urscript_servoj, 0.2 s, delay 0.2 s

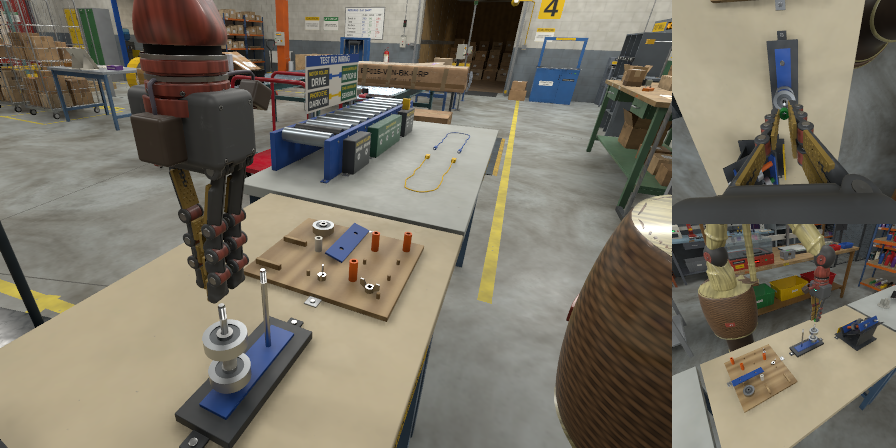R joints -49 25 26 82 0 47 -61, 449 479 180, 1 0 -100, -94 -34 -1, 14. Torso joints 329. Base. Camera 145 611 396, 63 -63 -45, -70 -72 3
servoj([-0.8517, 0.4396, 0.4514, 1.4233, -0.0040, 0.8150, -1.0682])
rq_move(229)
set_torso([0.329])
set_base([0.000, 0.000, 0.0000])

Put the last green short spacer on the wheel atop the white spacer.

servoj([-0.8522, 0.4449, 0.4601, 1.4261, 0.0004, 0.7950, -1.0705])
rq_move(240)
set_base([0.000, 0.000, 0.0002])
